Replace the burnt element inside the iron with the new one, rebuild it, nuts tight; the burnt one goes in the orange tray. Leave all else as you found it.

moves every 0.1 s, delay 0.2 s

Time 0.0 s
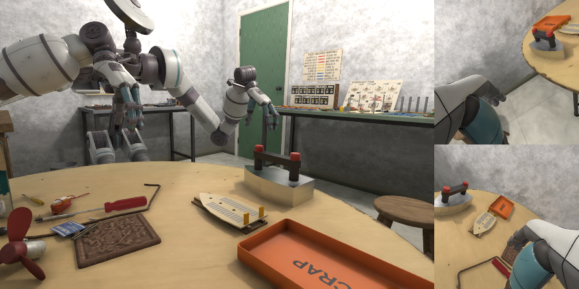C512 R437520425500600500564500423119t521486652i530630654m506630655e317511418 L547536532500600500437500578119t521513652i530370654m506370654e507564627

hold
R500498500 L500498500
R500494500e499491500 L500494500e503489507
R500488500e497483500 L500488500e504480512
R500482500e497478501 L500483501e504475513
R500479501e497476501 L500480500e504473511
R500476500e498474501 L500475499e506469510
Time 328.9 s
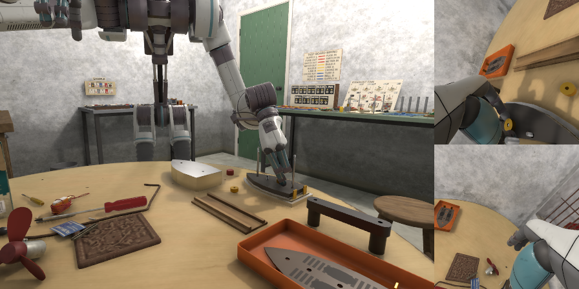C512 R422466391500600500525500403119t521486652i530630654m506630655e308447442 L545557420532595501498500600010t521464653i524421655m508446593e536530558

L501500500500497498500t501495498i501506498m500500498
L501500501500508499500t501490498i501509497m500501496
L500500502500527499500t501489498i501510497
L500500503500541500500m500500496
L501500503500545501500m500500496
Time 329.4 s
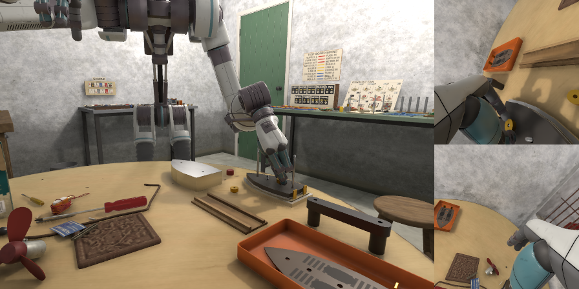C512 R421466391500600500525500403119t521486652i530630654m506630655e308447442 L544557420534594501496500600008t521463653i524423655m508447590e528533555

L502501503500545502500m500500496e574453510
L502501502500544502500m500500496
L503500502500543502500e557454491
L503501502501543502500m500500496
L504501501501543502500e528473475
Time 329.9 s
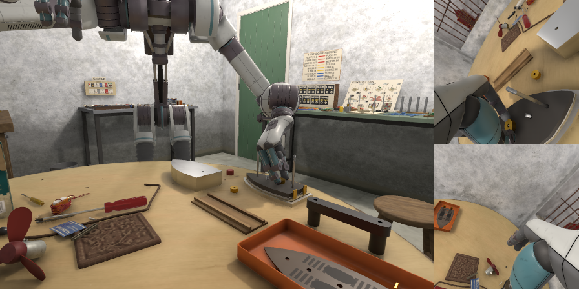C512 R422466391500600500525500403119t521486652i530630654m506630655e308447442 L544557420526593476570499571007t521463653i524423654m508446585e565512561

L504500500501544502500m500500497e515484468
L503501500501546502500m500499498e508490460
L503501499501551502500
L503501498501554501500m500498498
L502500498501539501500
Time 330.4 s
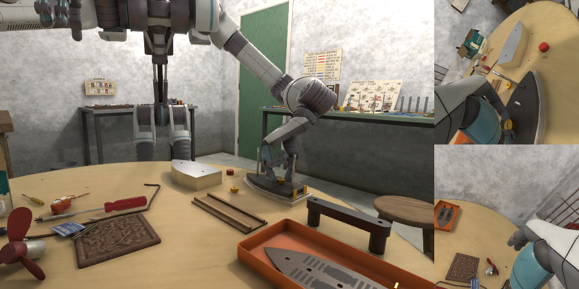C512 R422466391499600500525500403119t521486652i530630654m506630655e308447442 L545557421500594465600499496008t521462653i524423654m509446580e579498547

L501500498502517500500
L500500499
L500500500501500500500
Lt501492498i501508498
L500501499500501500500t500497499i500503499
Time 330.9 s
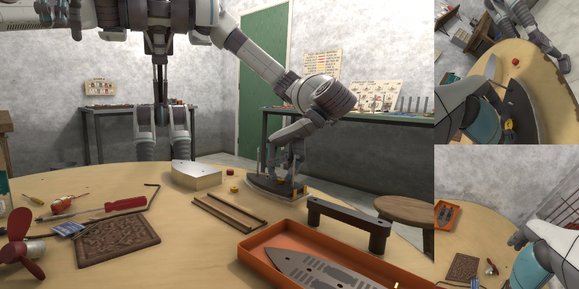C512 R422466391500600500525500403119t521486652i530630654m506630655e308447442 L545557420484594469588500452008t521462653i524423654m509444579e579496530

L500501499500502500500t500501500i500499500
L500500500501502500500
Lt500501500
L499501500500482500500t500501500i500499500
L497501501500458500500t500502500i499498500
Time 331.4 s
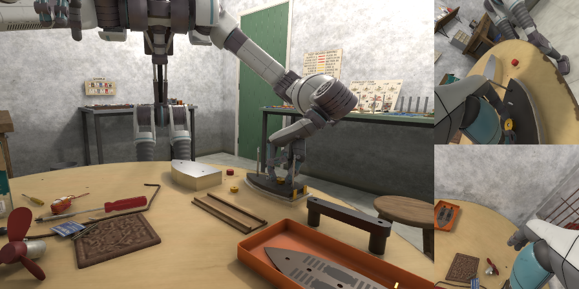C512 R422466391500600500525500403119t521486652i530630654m506630655e308447442 L545557420483594471587500450011t521464653i523421655m509444579e579496529

L497500503499449500500t500503500i499496500
L498499502498451500500m500500501
L497499500498454500500m500500502e490513544
L497499498499456500500i500499500m500502509e474527537
L497499498499457500500i500499500m500502509e465533530
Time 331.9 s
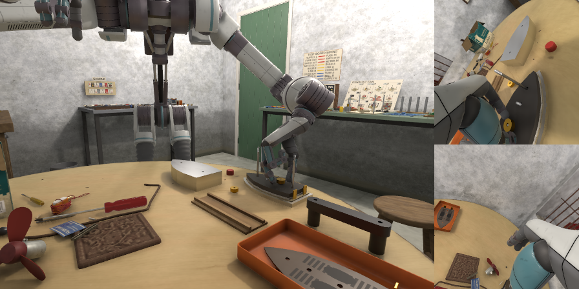C512 R422466391500600500525500403119t521486652i530630654m506630655e308447442 L545558421508594468597499523016t521467653i523417655m509444579e580498548

L498499499498457500500t500501500m500500506
L498499498498456499500m500500503e448541514
L498499498499456499500t501500500m500500505
L499499497499455499500t500496500i500504500m500500505
L500499497500454498500t501492500i501508500
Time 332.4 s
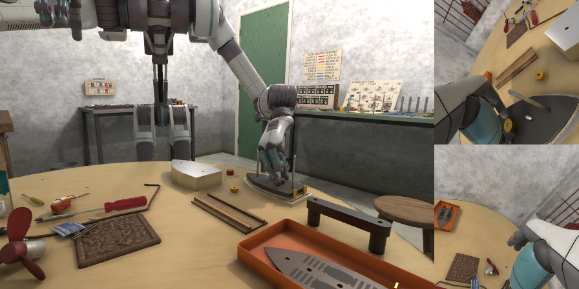C512 R422466391500600500525500403119t521486652i530630654m506630655e308447442 L544558420528594483551500586016t521467653i523416655m509446588e561515562

L499499497500458498500t500494500
L499498498500473498500i500503499m500500499
L499499499500489498500t502493498i501505498m500500497
L500500500500496498500t502490497i501508497m500501496
L500500501500502499500m500500496
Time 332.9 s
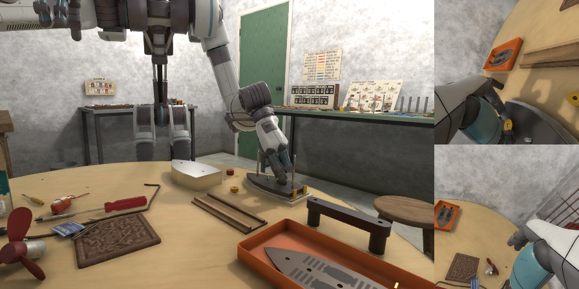C512 R421466391500600500525500403119t521486652i530630654m506630655e308447442 L544557420533594504488500599009t520463653i523422655m509446592e527533555

L500500501500519499500t502490498i501508498m500500496
L500500502500536500500m500500496
L501500503500544501500m500500496e573465522
L502501503500545502500m500500496
L502501502500544502500
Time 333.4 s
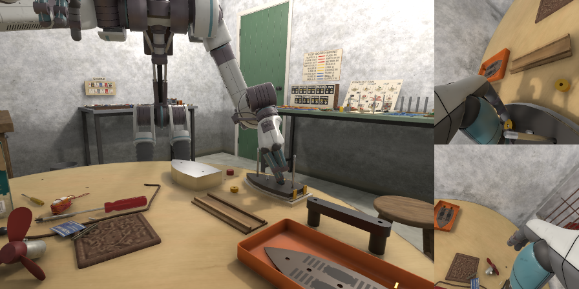C512 R421466391500600500525500403119t521486652i530630654m506630655e308447442 L544557420535594493522499598007t522461653i524423654m509446586e539529559

L503501501500543502500i501508498m500500496e562453495
L503501501500543502500e547460486
L503501501500543502500
L503501500501544502500t500491497m500499498e522479470
L503501500501545502500
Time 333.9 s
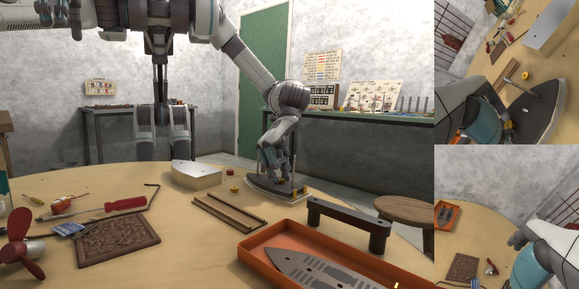C512 R422466391500600500525500403119t521486652i530630654m506630655e308447442 L544557421519594470586498551007t522462653i524423654m509446580e572506559

L503501499501548502500
L503501498502554501500
L502501497502547501500t500495499i501504499
L500500498502526501500t500499500i500501500
L499500499501510500500t500501500i500499500
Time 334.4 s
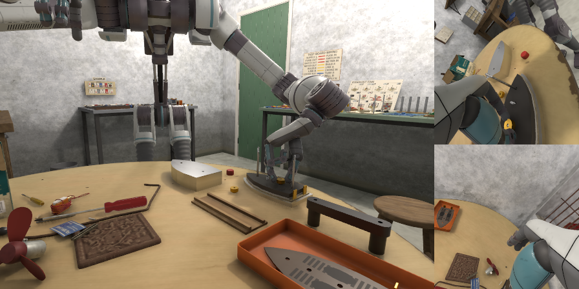C512 R422466391499600500525500403119t521486652i530630654m506630655e308447442 L545557421488594467593499464007t522461652i524423654m509445579e579497538

hold
L499501500501491500500t500501500i500499500
L498501500501467500500i500499500
L497501501500451499500t500503500i500497500
L497499502499449500500
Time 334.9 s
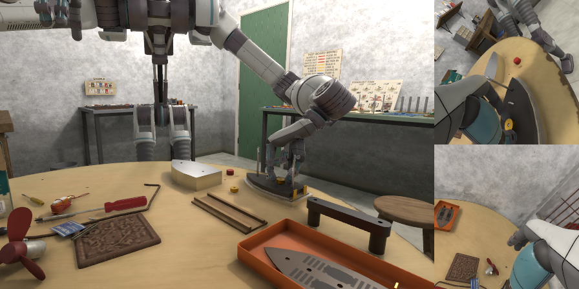C512 R422466391500600500525500403119t521486652i530630654m506630655e308447442 L544558420487594469592500461010t523464653i524421654m509445579e578497531

L498499501498452500500i500497500e494510547
L497499499498455500500t500501500m500500502e477525540
L497499498498456500500t499501500i499499500m500501507e465534533
L497499498499456500500i499499500m500502509
L498498498499456499500m500501509e450538516
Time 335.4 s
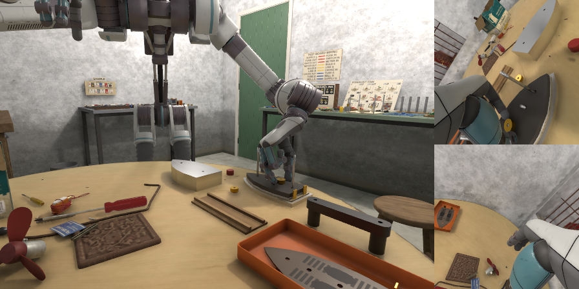C512 R422466391500600500525500403119t521486652i530630654m506630655e308447442 L544558420516594471588499548015t522466653i523418654m509445580e575503555

L499499498498456499500i500499500m500500506
L499500498499455499500t500497500i500502500m500499506
L499500498500454498500t500494500i501505500
L499498497500455498500t500491500i501509500
L499499498500469498500t500499500i500501500m499500500
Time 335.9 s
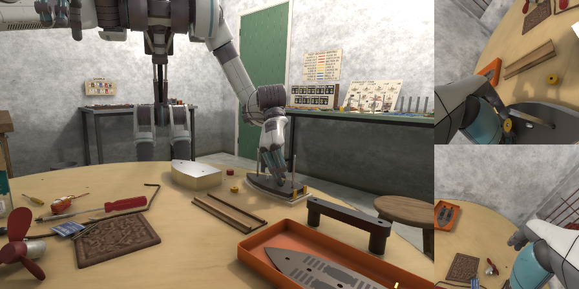C512 R422466391500600500525500403119t521486652i530630654m506630655e308447442 L545558420531595492525500597014t522466653i523418654m509446592e547524561

L500499499500487498500t500496499i500503499m500500497
L501499500500497498500t501492497i501506497m500501496
Li501507498m500500496
L500500500500501499500t501491498i501508498m500500496
L500500501500515499500m500500496
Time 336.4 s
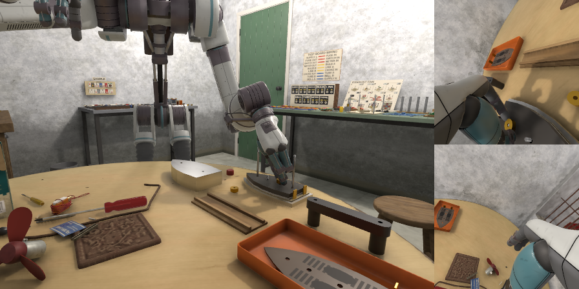C512 R422466391500600500525500403119t521486652i530630654m506630655e308447442 L544557420533594504489500599008t522462653i523422654m509446590e525534554

L500500502500533500500m500500496e552480521
L501500503499542501500t501491498m500500496
L502501503499544501500m500500496
L502501503500544501500e574454506
L502501502501543502500m500500496
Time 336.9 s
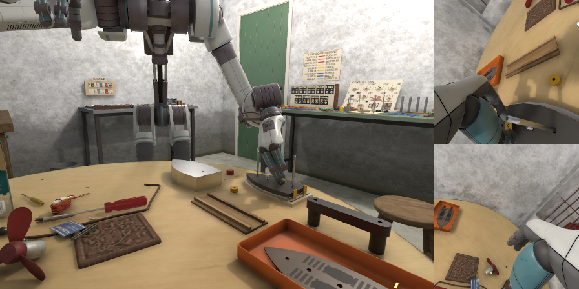C512 R422466391500600500525500403119t521486652i530630654m506630655e308447442 L544557420533593487536500593007t521462653i524423654m509446584e544526561

L503501502501543503500e553457487
L504500501500543503500
L504501501500544502500m500498498e524477471
L503501500501546502500e513486462
L503501499502549501500
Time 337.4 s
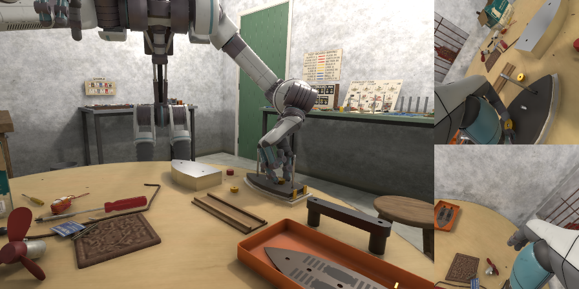C512 R422466391500600500525500403119t521486652i530630654m506630655e308447442 L545557421514593468592499539007t521461653i523422654m509446579e575503557

L503501499502553501500
L502500498501548501500t501495499i501505499
L501500498501529501500t500499500i500501500
L500500499502511500500t500501500i500499500
L499500500501503500500t499501500
